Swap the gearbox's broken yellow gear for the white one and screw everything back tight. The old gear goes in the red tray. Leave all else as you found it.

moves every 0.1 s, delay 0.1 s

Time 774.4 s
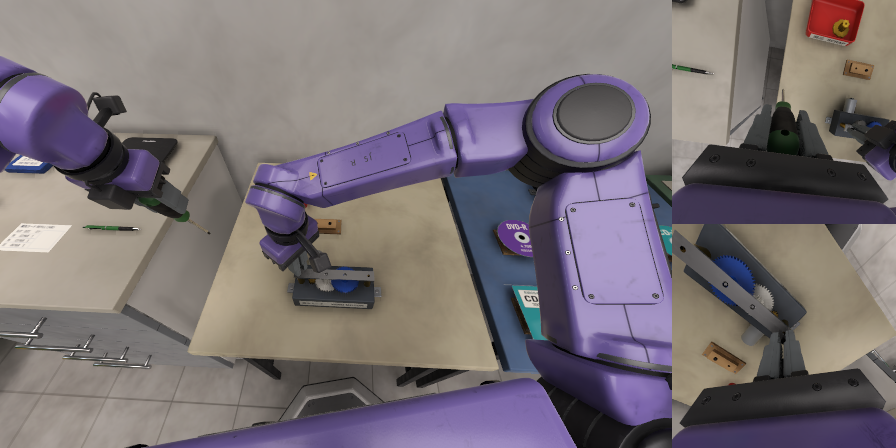C552 R480620313500600500438500422008e560539309 L427584325502595531600500495035e376540241 E492552

R501507499
R501507499
R500508500
R500506500
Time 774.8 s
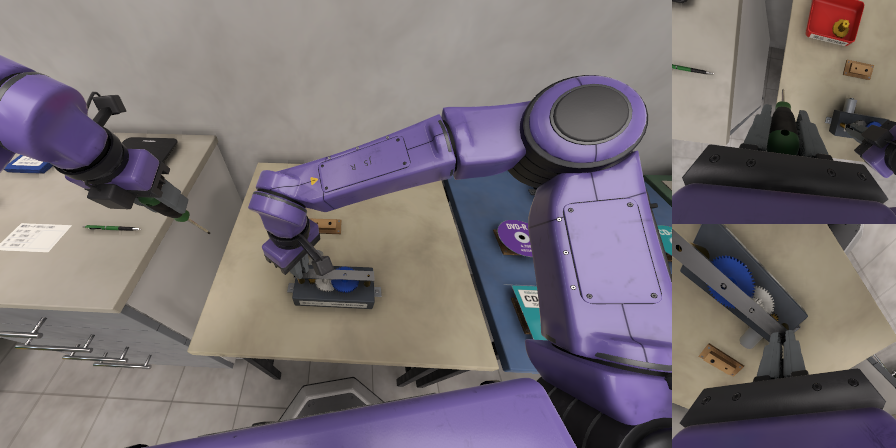C552 R481622313500600500439500421008e560539309 L427584325502595531600500495035e376540241 E492552

hold
hold
R500501500500523500500
R500501500500546500500
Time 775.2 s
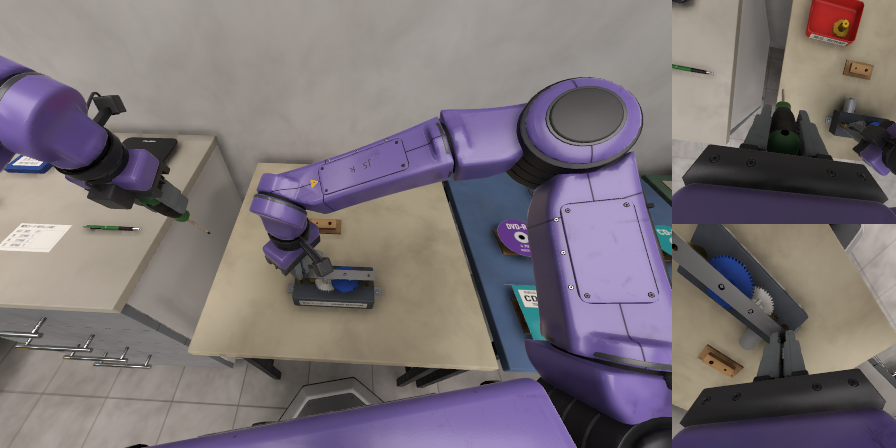C552 R481623313500600500439500421008e560540310 L427584325502595531600500495035e376540241 E492552

R500501500500565500500
R500502500500571500500
R500502501500573500500
R501502501500574500500
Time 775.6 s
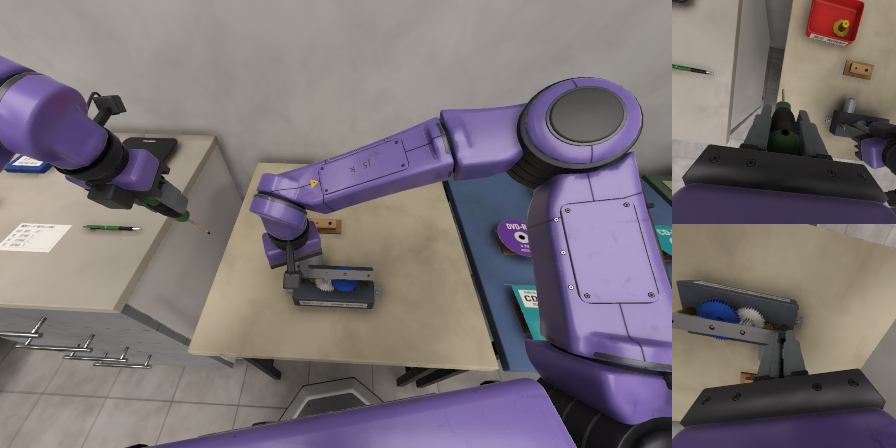C552 R481623313500600500401500487008e560540310 L427584325502595531600500495035e376540241 E492552

R501502501500575500500e499496498
R501502501500575500500
R501502501500575500500
R501502501500574500500
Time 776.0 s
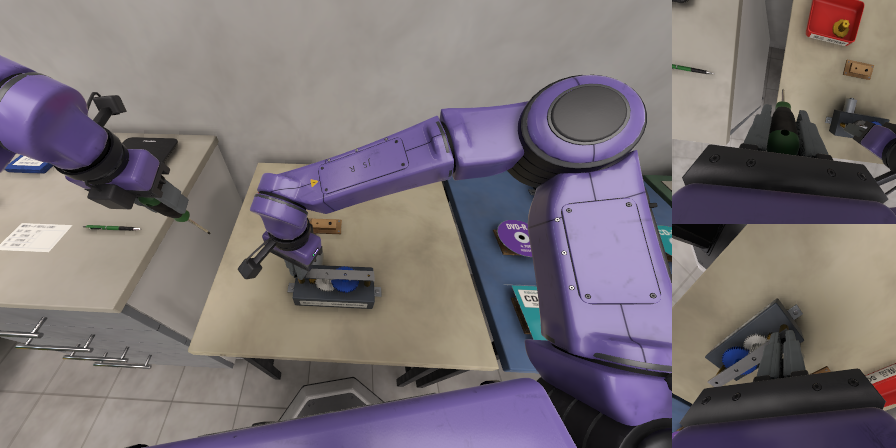C552 R481623313500600500417500556008e560539310 L427584325502595531600500495035e376540241 E492552

R501502500500574499500
R501502500500574499500
R502502500500575499500
R502502500500575500500e498495497
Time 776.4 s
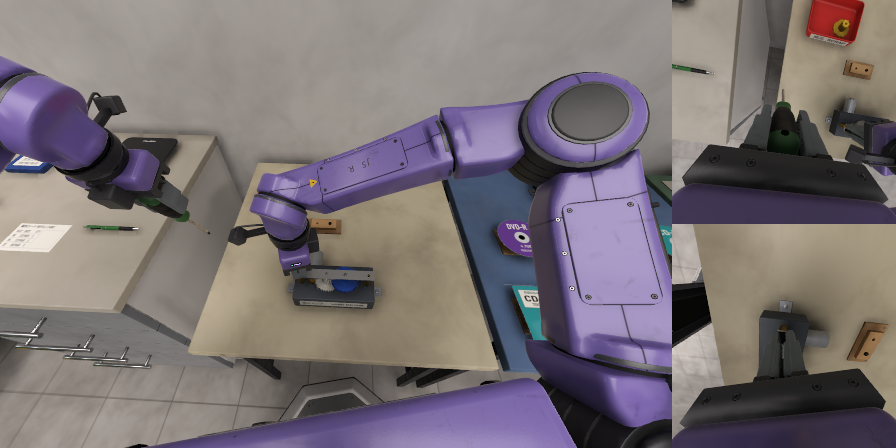C552 R480623313500600500485500599008e559538309 L427584325502595531600500495035e376540241 E492552

R502502500500575500500
R502502500500575500500
R502502499500574499500
R502502499499574499500
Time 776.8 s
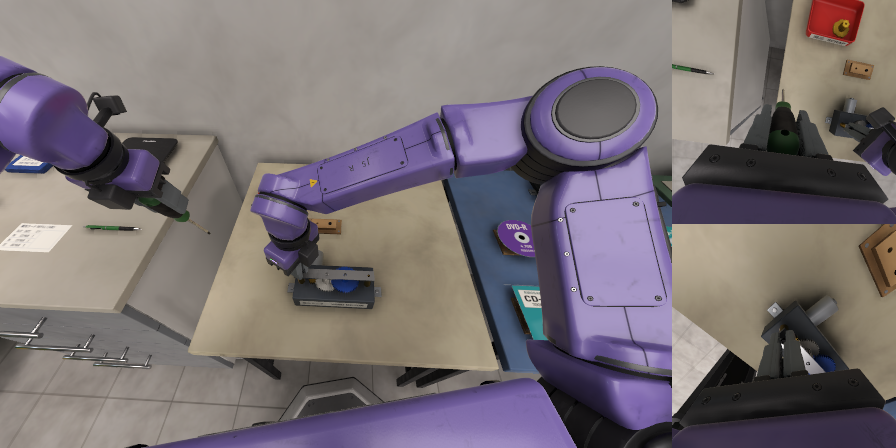C552 R481623313499600500563500578008e559537308 L427584325502595531600500495035e376540241 E492552

R501502499499574499500
R501502499499575500500e496494496
R501502499500575500500
R501502499500575500500
